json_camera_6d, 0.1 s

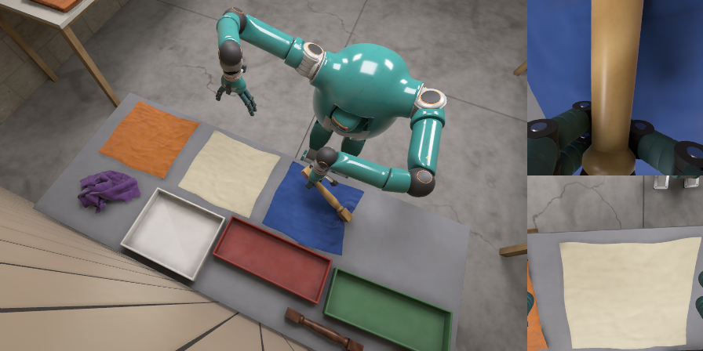R -107 -273 1048, -2 42 91, 92 37 -15, 126, tips 0 -75 146, 12 74 147, -12 74 147. L 208 33 1151, -2 41 91, -70 64 -31, 0, tips 0 3 142, 12 -4 144, -12 -3 144. Base. Camera 1116, 2 -42 -91
{"right": {"position": [-0.107, -0.273, 1.048], "rotation": [0.402, -0.829, 0.390, 0.915, 0.375, -0.148], "gripper": 0.126, "thumb": [0.000, -0.075, 0.146], "index": [0.012, 0.074, 0.147], "middle": [-0.012, 0.074, 0.147]}, "left": {"position": [0.208, 0.033, 1.151], "rotation": [0.709, 0.649, -0.274, -0.704, 0.640, -0.307], "gripper": 0.000, "thumb": [0.000, 0.003, 0.142], "index": [0.012, -0.004, 0.144], "middle": [-0.012, -0.003, 0.144]}, "base": [0.000, 0.000, 0.000]}

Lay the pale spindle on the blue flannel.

{"right": {"position": [-0.107, -0.273, 1.048], "rotation": [0.402, -0.828, 0.390, 0.915, 0.375, -0.148], "gripper": 0.126, "thumb": [0.000, -0.075, 0.146], "index": [0.012, 0.074, 0.147], "middle": [-0.012, 0.074, 0.147]}, "left": {"position": [0.198, 0.044, 1.153], "rotation": [0.748, 0.612, -0.256, -0.663, 0.676, -0.322], "gripper": 0.000, "thumb": [0.000, -0.005, 0.138], "index": [0.012, 0.002, 0.142], "middle": [-0.012, 0.003, 0.141]}, "base": [0.000, 0.000, 0.000]}
